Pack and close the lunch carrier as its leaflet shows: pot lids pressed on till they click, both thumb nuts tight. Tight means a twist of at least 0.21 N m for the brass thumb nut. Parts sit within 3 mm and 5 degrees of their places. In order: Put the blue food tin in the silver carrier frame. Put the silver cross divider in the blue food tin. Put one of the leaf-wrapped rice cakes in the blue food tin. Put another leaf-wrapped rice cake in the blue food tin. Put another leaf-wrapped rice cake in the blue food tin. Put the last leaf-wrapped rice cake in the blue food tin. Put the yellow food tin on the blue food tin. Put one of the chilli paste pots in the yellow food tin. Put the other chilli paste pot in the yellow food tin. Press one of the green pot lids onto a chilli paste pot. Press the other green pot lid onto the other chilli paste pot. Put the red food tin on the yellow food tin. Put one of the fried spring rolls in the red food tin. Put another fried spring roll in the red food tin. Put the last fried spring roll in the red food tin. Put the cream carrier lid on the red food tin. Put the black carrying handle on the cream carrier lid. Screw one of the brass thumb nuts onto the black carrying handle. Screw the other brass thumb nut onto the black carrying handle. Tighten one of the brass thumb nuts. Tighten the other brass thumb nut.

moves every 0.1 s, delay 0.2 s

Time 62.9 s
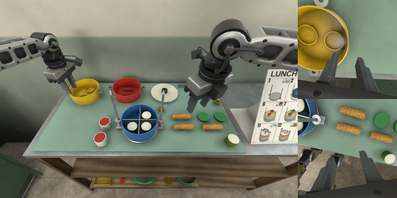C547 R542583316499600506591498542044e609530280 L409601361500600500482500402032e397535291 E500546

R550525497501510501500
R550525497502510500500
R548524497502510500500
R540520497501509501500
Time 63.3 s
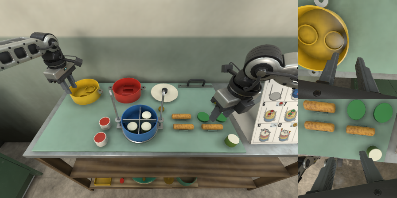C547 R563594315498600508596499528044e621534262 L409601361500600500482500402032e397535291 E500546

R530515498501506501500
R517508499501503500500
hold
hold
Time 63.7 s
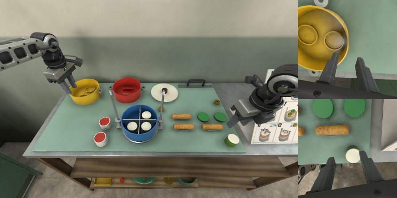C547 R579602314498599510599500517044e624534252 L409601361500600500482500402032e397535291 E500546

hold
hold
R500512497500500500519
R501525494
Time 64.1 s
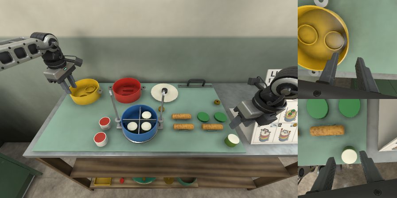C547 R579602314499599511599500517044e624534252 L409601361500600500482500402032e397535291 E500546

R501532493
R501532495e499504503
R500527497
R500518499
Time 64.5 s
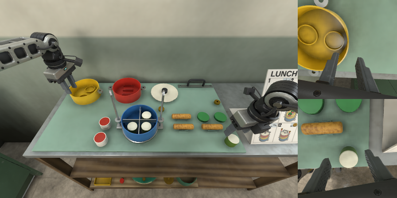C547 R580616311499599510599500517063e624536253 L409601361500600500482500402032e397535291 E500546

R500509499
R500503499
hold
hold
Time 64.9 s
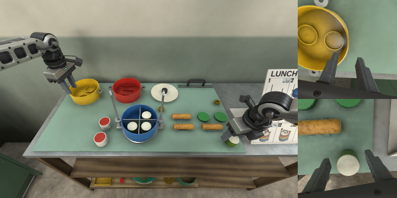C547 R580619311499599510599500517063e624537254 L409601361500600500482500402032e397535291 E500546

R500500500500500501474
hold
hold
hold
R499498501
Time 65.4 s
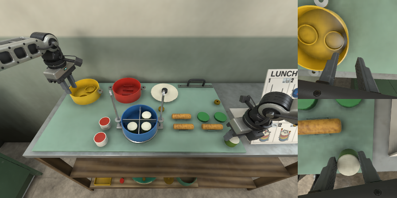C547 R580619311498599510599500517039e624537254 L409601361500600500482500402032e397535291 E500546

R495487506500499500500
R488476512500498500500
R478473521500496499500
R469476530499494499500
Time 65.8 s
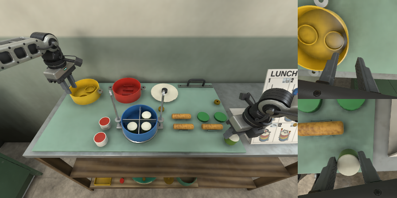C547 R577614313498599510598501518039e623537255 L409601361500600500482500402032e397535291 E500546

R463480534499493500500
R461483534500492500500
R460485533500492500500
R459485531500492500500
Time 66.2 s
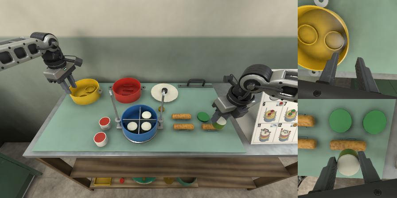C547 R560604329497600509595500530039e615537272 L409601361500600500482500402032e397535291 E500546

R456485528501492500500e467496536
R454485524501492500500e467493532
R453484519500492500500
R452484515500492500500
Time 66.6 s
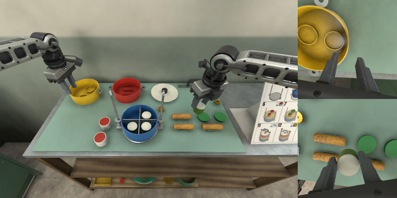C547 R541598340496600509591500541039e601535288 L409601361500600500482500402032e397535291 E500546

R450484510500491501500
R449485506500491500500
R447487501501492500500
R447490496501492500500
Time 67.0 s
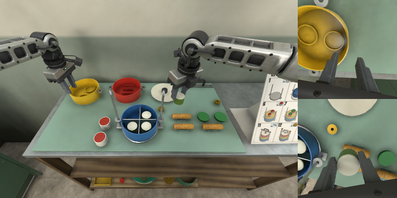C547 R519591344495600508585500552039e584533299 L409600361500600500482500402032e397535291 E500546

R448492493500492501500
R448494490500492501500
R448495488501492500500
R450494487501492500500
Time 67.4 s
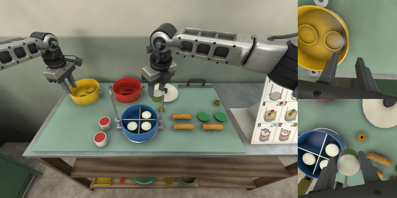C547 R499588341494600507579501561039e567532304 L409600361500600500482500402032e397535291 E500546

R458495488500494500500
R469497491500496500500
R484498495
R495499498500499501500
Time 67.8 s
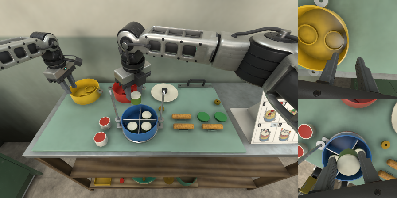C547 R480586336494600507573500568039e551531306 L409601361500600500482500402032e397535291 E500546

hold
hold
R500512500 L500512500
R500525500 L500525500
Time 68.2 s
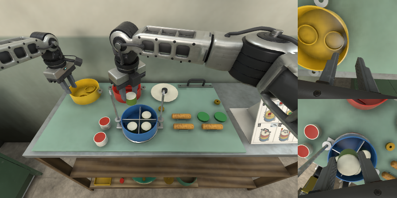C547 R479586336493599507573500569039e551531306 L409601361500600500482500402032e397535291 E500546

R501540501500500499500 L500533500
R500548501 L500532501
R500548500 L500526500
R500541500 L500518500
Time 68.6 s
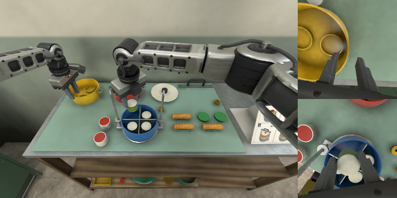C547 R480602336494600507573500569039e549539305 L409613361500600500482500402032e400541292 E500546

R500528500 L500510500
R500516500
R500506500
R500502500
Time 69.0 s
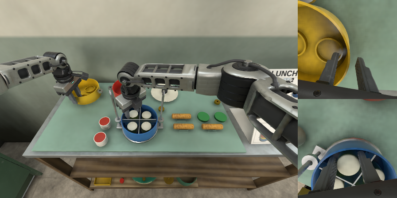C547 R480615336494600507573500569039e548546304 L409618361500600500482500402032e401543292 E500546

hold
hold
R500501500500500500506 L500500500500501500468
hold
L500500500500500500500
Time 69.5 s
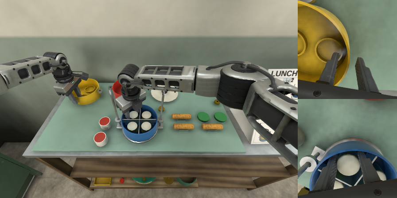C547 R480615336493600507573500569045e548546304 L409618361500600500482500402017e401543292 E500546

hold
R500492500 L502492498
R500478500 L507479495e491485497
R500463500 L515467491500499500500
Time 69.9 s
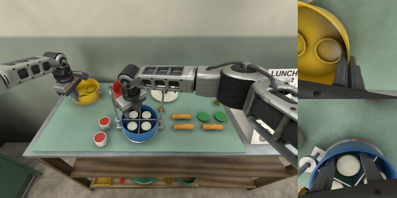C547 R480613336494600507573500569045e548545303 L410616360500600499482499402003e401543292 E500546

R500452499 L525461485501498500500
R501447500 L530461480501498499500
R501445500 L532461479500498499500
R509450500499503500500 L533462479499498499500
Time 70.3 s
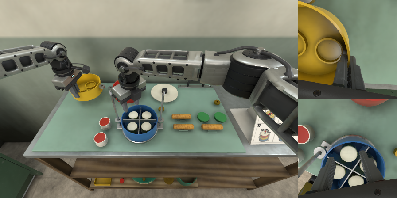C547 R480596336493599507573500569045e550536305 L419602355499600500484500401003e394534288 E500546

R522458500499509500500 L533462479500498500500
R534469500498514500500 L533462479500498500500
R540479499498517500500 L534461479500498500500
R543486500498519500500 L534462479500498499500
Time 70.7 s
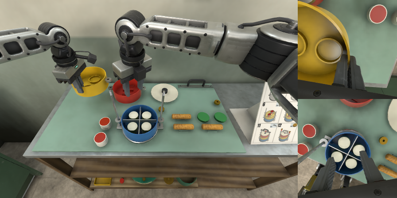C547 R488577336494600507580501560045e558526305 L433586345499600500487500401003e392527286 E500546

R544488500498519500500 L533462479500498499500
R544489500498518500500 L533462478500498500500e508480504
R544492500498518500500 L534462478500498500500
R545499500498519500500 L536468477500498500500
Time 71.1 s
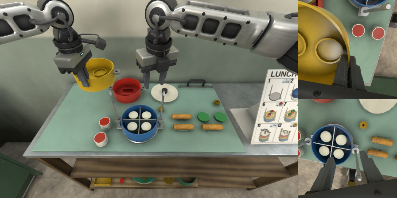C547 R507571336495600506594502535045e575524302 L447570336500600500490500400003e394520287 E500546

R544510500498519500500 L540476475500497499500
R544520500498519500500 L543485473500497499500
R544525500498518500500 L544493472500498500500
R544527500498518500500 L545498471500498500500
